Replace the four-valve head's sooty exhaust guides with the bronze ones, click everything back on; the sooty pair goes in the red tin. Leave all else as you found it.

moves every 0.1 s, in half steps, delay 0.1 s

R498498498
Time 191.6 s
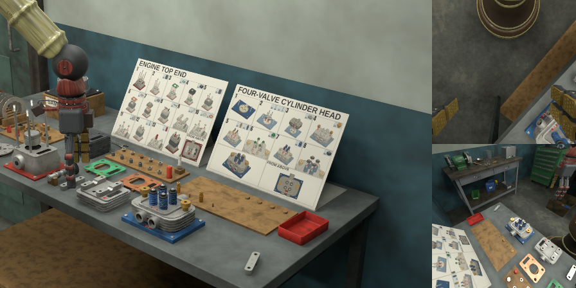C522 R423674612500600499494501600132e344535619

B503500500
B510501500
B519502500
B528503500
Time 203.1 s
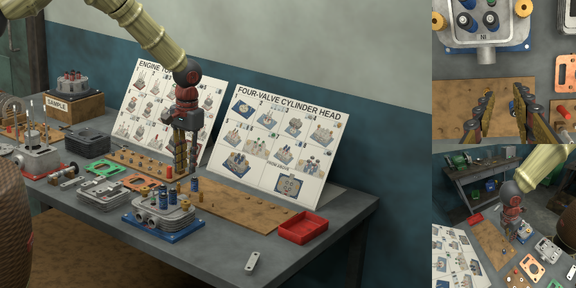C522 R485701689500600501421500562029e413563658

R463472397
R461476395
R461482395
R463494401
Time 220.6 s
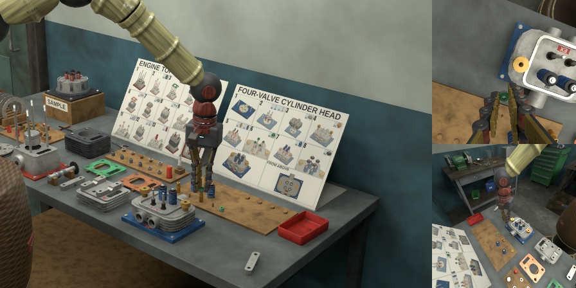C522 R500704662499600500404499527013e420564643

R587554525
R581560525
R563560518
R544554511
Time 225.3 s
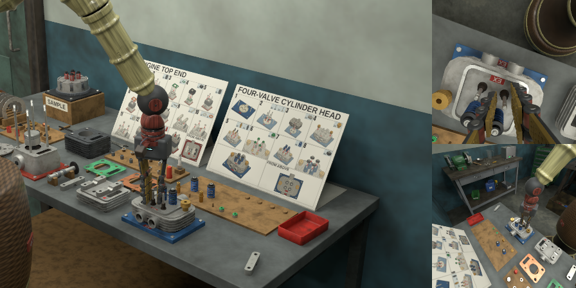C522 R465711659500600500404500527022e405556643

hold
hold
hold
hold
hold
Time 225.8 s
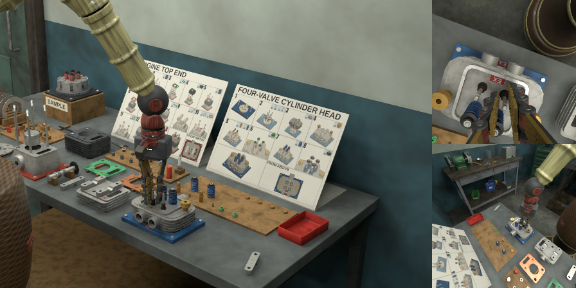C522 R465711659500600500404500527010e405556643

hold
hold
hold
hold
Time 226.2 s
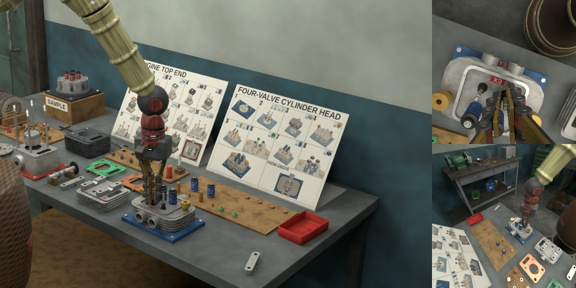C522 R465711659500600500404500527007e405556643

hold
R498492500
R498488500
R498482500
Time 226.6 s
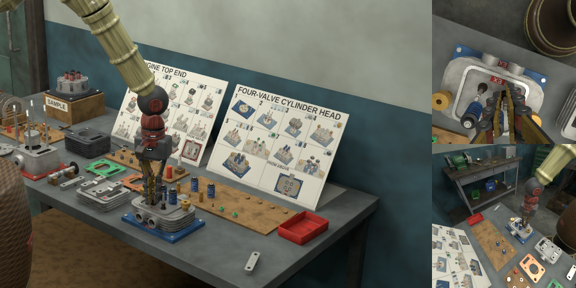C522 R465711659500600500404500527007e405556643

R496476500
R496466500
R498466500
R498456498
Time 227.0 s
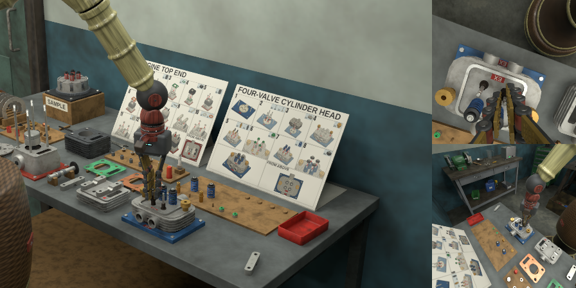C522 R465707659501600500404501527007e403554642

R498444498
R498430498
R504426496
R540438491504506498500
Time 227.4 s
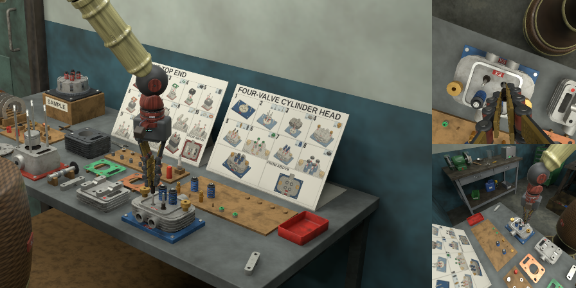C522 R465696659500600500404500527007e397549641

R579462483508512498500
R609484480512514498500
R617498478512514496500
R615502478510516494500
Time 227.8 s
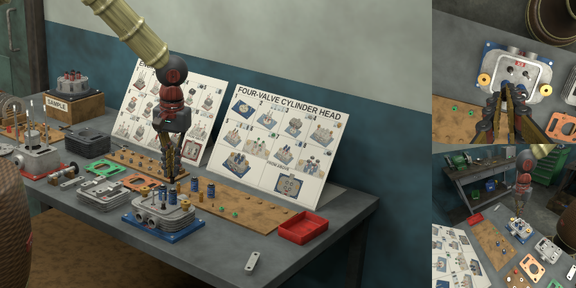C522 R481690657501600506406499534007e401549638

R609502478510516492500
R609504478510516492500
R611506478510514492500
R613510480510516492500
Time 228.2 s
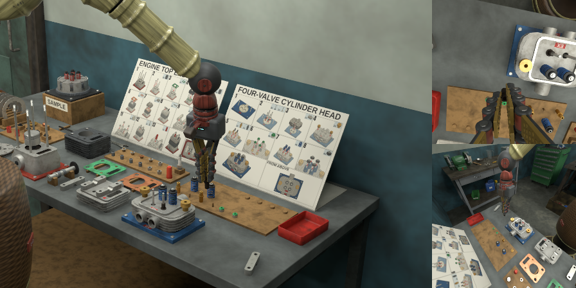C522 R504691652505599512410499544007e415558635

R613510480510516490500
R613512478508516490500
R613512478508516490500
R613512480510516490500
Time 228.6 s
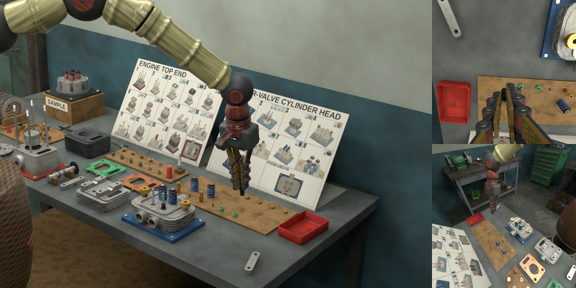C522 R527694648510598518415499553007e428570631

R611514482510514490500
R601514481508514490500
R589514485508516490500
R570510488508516488500
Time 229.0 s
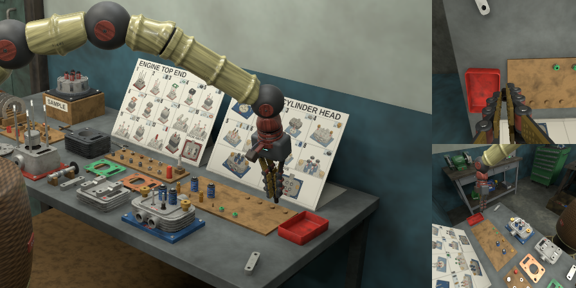C522 R549698645516596522421499561007e440585628

R550506492508516490500
R526502497506510492500
hold
hold
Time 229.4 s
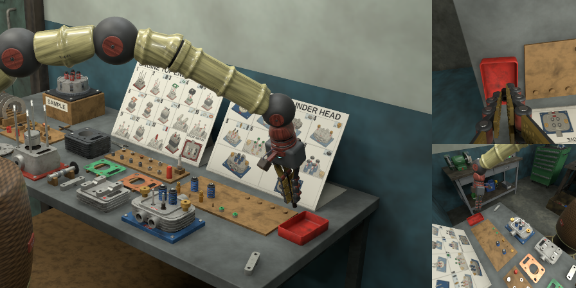C522 R559700643523594525426500568007e445593626

hold
hold
R498496498
R500498500
R512516508500498500500
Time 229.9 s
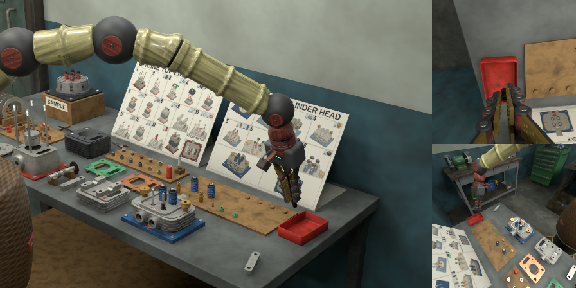C522 R558700644523594525427500568007e444593626

R521536521500496500500
R525558527500496500500
R523564527
R515560523
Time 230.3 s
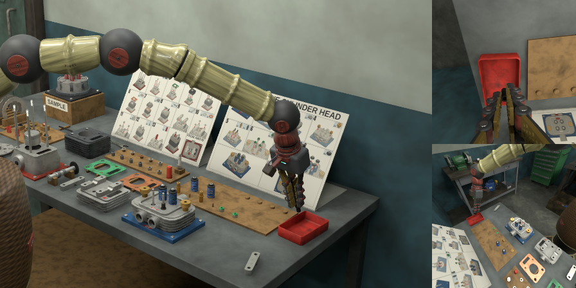C522 R562707647522594525425499566007e448602628

R511548516
R508534512
R506524508
R504516506
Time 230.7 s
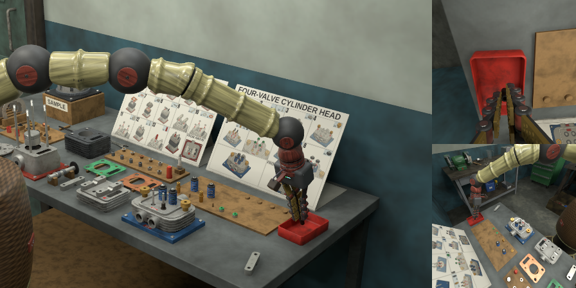C522 R566718651522594526425500566007e452613630

R502512504
R498504502
hold
hold
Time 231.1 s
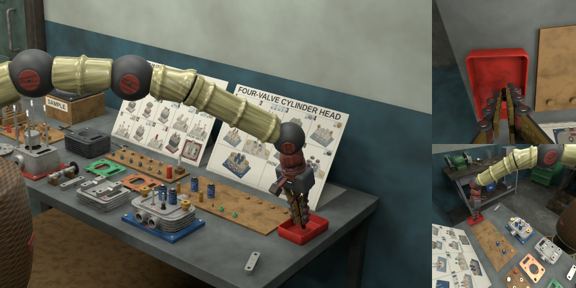C522 R567722652523594526425500566007e452616631

hold
R496498498500500500515
hold
hold
hold
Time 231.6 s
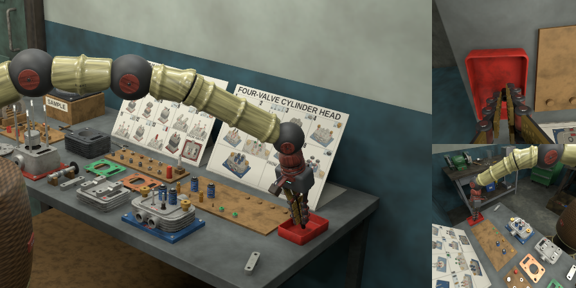C522 R567722652523594526425500566008e452616631

hold
hold
hold
hold
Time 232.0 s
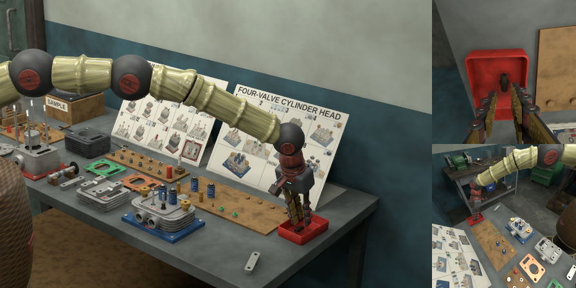C522 R567722652523594525425500566022e452616631

R494488496
R492476492
R486458486
R481442479
